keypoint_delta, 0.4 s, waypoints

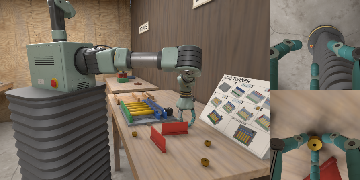R 258 373 847, -1 100 0, 24 0 -97, 30, tips 0 -23 147, 20 12 147, -20 12 147. L -447 223 1249, 0 100 0, 94 0 34, 54, tips 0 35 147, 31 -18 147, -31 -18 147. Base. Camera 387, 0 21 98, 100 2 0

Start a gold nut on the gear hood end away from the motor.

R500500500505500479495500521t500504499i496497499m504497499 L500500500t500500500i499500499m500500500 B500500500
